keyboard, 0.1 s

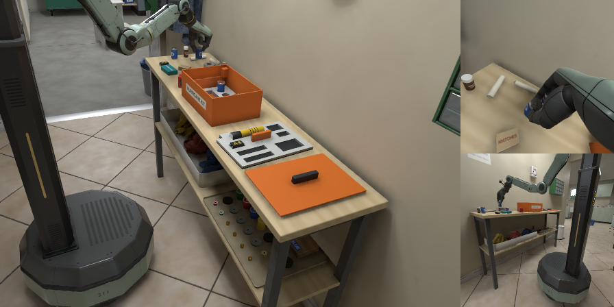R -121 558 1786, -9 98 19, 89 -1 45, 14, tips 20 32 148, 21 79 150, 8 52 77, -13 50 69. Base. Camera 1471, 3 55 83, 100 -6 0

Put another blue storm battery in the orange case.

> d6 r16 s14 e1 x14 middle 0 1 0 ring 0 1 -1
